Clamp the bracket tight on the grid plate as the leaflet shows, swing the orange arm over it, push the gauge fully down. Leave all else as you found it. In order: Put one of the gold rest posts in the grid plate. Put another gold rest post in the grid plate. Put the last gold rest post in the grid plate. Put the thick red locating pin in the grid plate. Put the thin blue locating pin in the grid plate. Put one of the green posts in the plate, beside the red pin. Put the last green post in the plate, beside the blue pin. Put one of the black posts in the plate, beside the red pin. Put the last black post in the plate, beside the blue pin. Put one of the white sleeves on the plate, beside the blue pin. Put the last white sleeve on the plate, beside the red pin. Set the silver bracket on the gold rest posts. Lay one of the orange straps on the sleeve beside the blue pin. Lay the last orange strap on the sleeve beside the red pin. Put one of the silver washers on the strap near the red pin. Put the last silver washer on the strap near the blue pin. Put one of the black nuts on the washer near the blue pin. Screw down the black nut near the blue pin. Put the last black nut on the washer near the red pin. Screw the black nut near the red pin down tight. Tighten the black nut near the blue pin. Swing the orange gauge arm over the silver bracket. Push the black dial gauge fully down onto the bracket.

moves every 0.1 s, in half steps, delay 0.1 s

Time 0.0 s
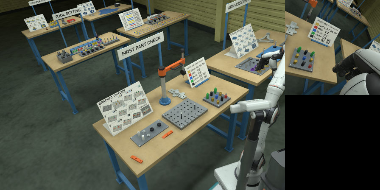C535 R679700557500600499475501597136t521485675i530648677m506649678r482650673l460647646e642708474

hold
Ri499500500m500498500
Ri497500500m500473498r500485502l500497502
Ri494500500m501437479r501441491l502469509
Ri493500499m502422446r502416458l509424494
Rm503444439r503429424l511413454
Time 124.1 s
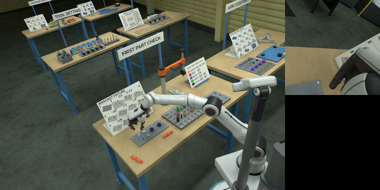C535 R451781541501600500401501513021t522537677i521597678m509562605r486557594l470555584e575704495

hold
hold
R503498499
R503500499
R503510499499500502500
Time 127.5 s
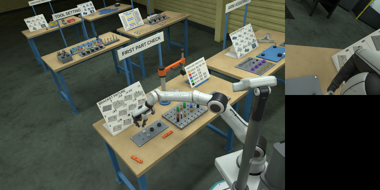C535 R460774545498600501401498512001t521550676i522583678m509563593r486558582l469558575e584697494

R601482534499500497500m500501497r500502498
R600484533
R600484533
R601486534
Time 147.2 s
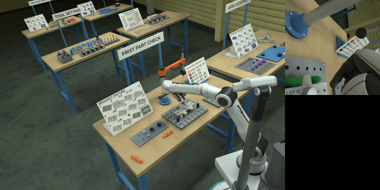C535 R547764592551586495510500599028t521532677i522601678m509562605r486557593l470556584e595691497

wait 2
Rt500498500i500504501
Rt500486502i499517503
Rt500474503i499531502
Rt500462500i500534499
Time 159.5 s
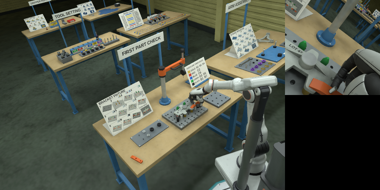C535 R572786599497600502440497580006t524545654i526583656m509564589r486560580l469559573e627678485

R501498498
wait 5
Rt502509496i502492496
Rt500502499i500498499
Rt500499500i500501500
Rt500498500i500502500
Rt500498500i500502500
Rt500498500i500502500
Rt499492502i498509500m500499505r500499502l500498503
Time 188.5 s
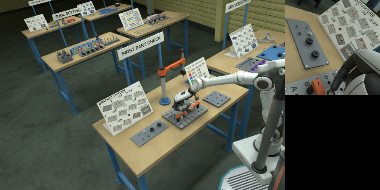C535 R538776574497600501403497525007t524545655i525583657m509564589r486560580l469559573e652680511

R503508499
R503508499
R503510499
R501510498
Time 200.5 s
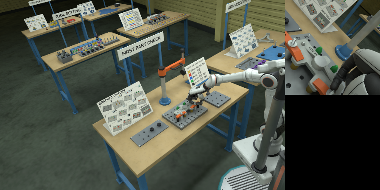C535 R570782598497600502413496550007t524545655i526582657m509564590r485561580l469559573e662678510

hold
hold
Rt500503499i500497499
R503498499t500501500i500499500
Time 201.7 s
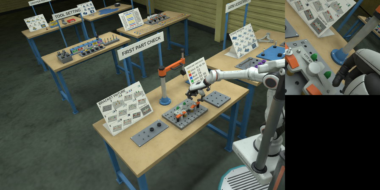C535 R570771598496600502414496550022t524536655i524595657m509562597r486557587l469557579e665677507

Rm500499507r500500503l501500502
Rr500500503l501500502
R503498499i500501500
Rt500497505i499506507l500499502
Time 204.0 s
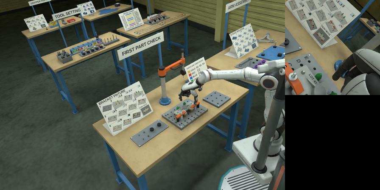C535 R550766589497600502413497550059t521511677i521620678m509561605r486557593l470555585e658678509

R410504456t500511500i500488500
R409504458t500510500i500488500
R407506457t500510500i500489500
R409504458499498502500t500509500i500495500
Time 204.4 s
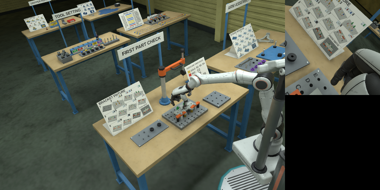C535 R530768580498600502413497550038t521524677i522605678m509561605r486557593l470555585e648681512

R409504458t500499500i500499500
R409504458t500502499i500494499m500500498r500500499l500500498
R408506455t500501500i500498500m500501500r500500501l501500500
R412506457t500505500
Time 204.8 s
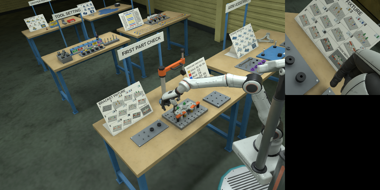C535 R512769572498600501413498549033t521527676i522601678m509561604r486557593l470555584e638685514

R413512460t500500501r500500501l500500501
R427536467t500503500i500496500m500500499r500500499l500500499
R448562475t500502500i499500500m500500501r500499500l500500499
R473570487t500504500i500497500m499500500
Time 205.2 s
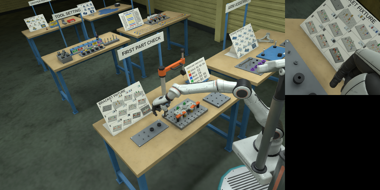C535 R494775564498600501413498549030t521530677i522600678m509562604r486557593l470555584e624693515

R493560496t500501500i500502500m500500501r500500501l500500501
R502542501i500501500
R504530500
R504512502
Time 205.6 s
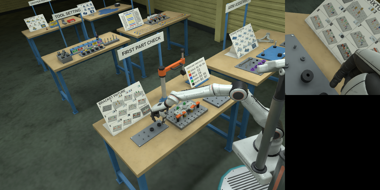C535 R492787563498600501413497549029t521532677i522601678m509562605r486557594l469555585e619697516

hold
hold
R503498499
hold
R503504499
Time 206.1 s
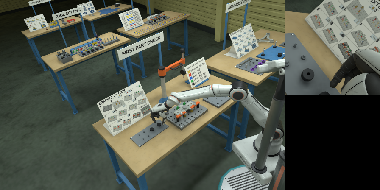C535 R492789563497600501413497549029t521531677i522601678m509562605r486557594l469555585e619697516

R503508499
R503516499
R503518499502502501500
R503516499
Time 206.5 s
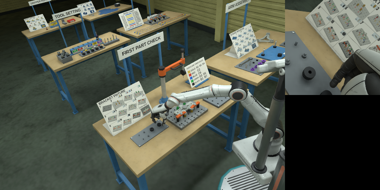C535 R492792563497600502413496550029t521531677i522601678m509562605r486557594l469555585e619698516

R503510499500500500500
R503506499
R502504501
hold
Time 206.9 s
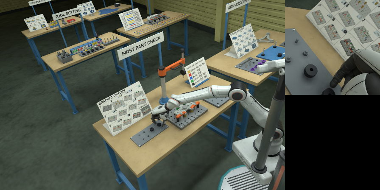C535 R492794563497600502413497550029t521531677i522601678m509562605r486557594l469555585e618698516

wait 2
Rt500505500i500495500
hold
Rt500505500i500495500
Rt500504500i500495500
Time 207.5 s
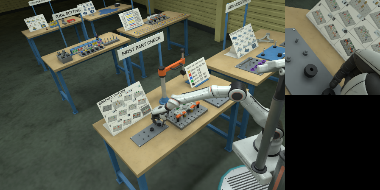C535 R492794563497600502413497550023t522535677i522598678m509562605r486557594l469555585e618698516

Rt500504500i500495500
Rt500504500i500495500
Rt500504500i500495500
Rt500504500i500495500
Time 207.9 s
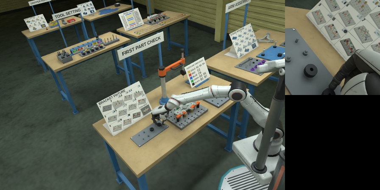C535 R492794563497600502413497550017t522539677i522593678m509562605r486557594l469555585e618698516

Rt500503499i500496499r500500499l501500499
Rt500509498i501490497m500500497r500500497l501501497
Rt501515496i502485495m500499495r500500496l501501496
Rt501518495i502484495r500500496l501501496
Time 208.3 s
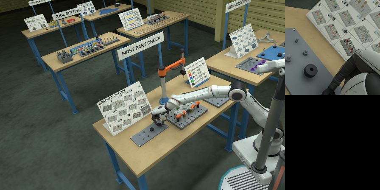C535 R492794563497600502413497550014t522540677i522590678m509562603r486557592l470556582e618698516

Rt501519495i502483495m500500495r500500496l501501496
Rm500500495r500500496
Rt502518495r500501496l500501497
Rm500500496r500501496l500500497
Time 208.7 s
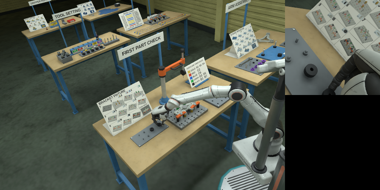C535 R492794563497600502413497550013t521541676i522589678m509562597r486557587l470557579e618698516

Rm500500496r500501496l500501497
R503484499
R503462499m500500496r500501496l500501497
R504432500
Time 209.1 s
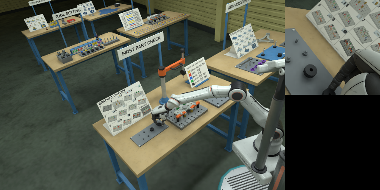C535 R492792563497600502413497550013t521541676i522590678m510562593r486558583l470558575e618698516

R507408499m500501497r499501497l500501498
R523404507
R550420520m499502499r499502499l500501499
R575446532
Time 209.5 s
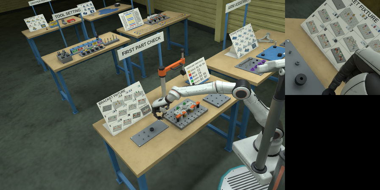C535 R495775565497600502413496550013t521541676i522590678m510563589r486559580l469559573e623694515

R589472537
R595490537
R601494540
R600494542
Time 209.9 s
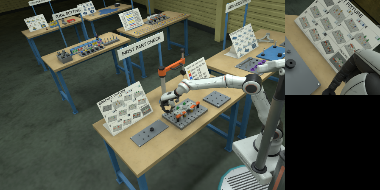C535 R517769574496600502413496550014t521541676i522590678m509564589r485560580l469560572e641684513

R598494541
R598496541
R598494541
R598494541
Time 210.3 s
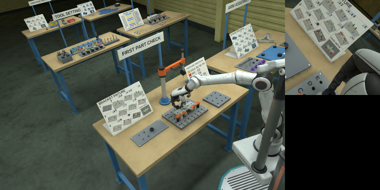C535 R535768582496600502413495550014t521541676i522590678m509564589r485560580l469560572e650680511

R598494541
R600496542
R600496542
R589496537
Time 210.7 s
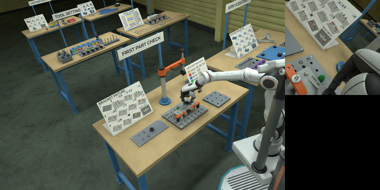C535 R558767592496600502413495550014t521541676i522590678m509564589r485560580l469560572e662677507

R573498529
R550502520
R531506510
R515506505
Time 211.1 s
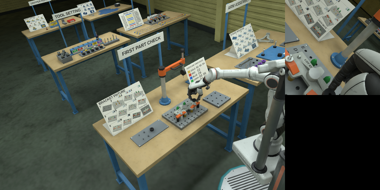C535 R569768596496600501413496550014t521541676i522590678m509564589r485560580l469560572e665677505

R507504504
R504502502501500498500
hold
hold
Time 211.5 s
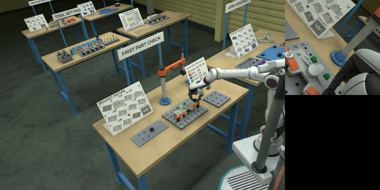C535 R571769597497600502413497550014t521541676i522590678m509564589r485560580l469560572e665677506

R501498498
R501502498
R501506498
R501508498
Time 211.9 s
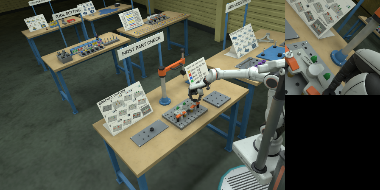C535 R570769597497600502413497550014t521541676i522590678m509564589r485560580l469560572e665677506

R503506499
R503506499
R503508499
R503510499
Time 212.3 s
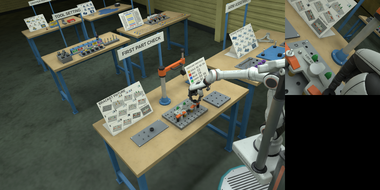C535 R570772597497600502413497550014t521541676i522590678m509564589r485560580l469560572e665677506

R503510499
R503508499
R503508499
R503504499
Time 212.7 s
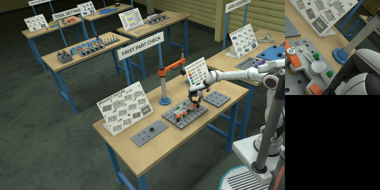C535 R570774597497600502413497550014t521541676i522590678m509564589r485560580l469560572e664677507

R503498499
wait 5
Rt501515496i502484496r500501499
Rt501507498i501493498
Rt500499500i500501500r500499500
Rt500499500r500499500
Rt500499500i500501500
Rt500498500i500502500
Rt500496500i500504500
Rt500490500i500510500m500497505r500497504l501498505
